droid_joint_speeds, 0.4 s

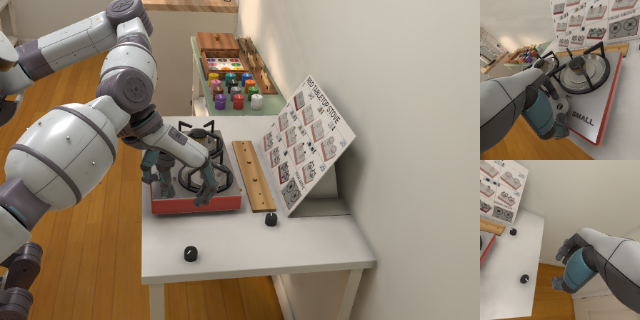R joints 151 74 -85 121 -104 96 -116, 654 -386 237, 0 0 -100, 94 -35 0, 43, tips 22 26 153, 33 90 154, 9 89 154. L joints 151 11 -103 115 88 -106 148, 612 -80 75, 2 1 -100, -65 -76 -2, 22, tips 24 -29 133, 25 -87 135, 9 -55 81. Torso joints 267. Base. Camera 576 -1195 843, 19 82 -53, 98 -18 8

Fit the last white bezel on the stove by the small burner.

[0.00, 0.00, 0.00, 0.00, 0.00, 0.00, 0.00, 0.64, 0.000, 0.000, 0.000, 0.000, 0.000, 0.000, 0.000, 0.000, 0.000, -0.04, -0.01, -0.03, 0.00, -0.04, 0.01, 0.03, 0.94, 0.000, 0.000, 0.000, 0.000, 0.000, 0.000, 0.000, 0.000, 0.000, 0.000, 0.000, 0.000, 0.000]
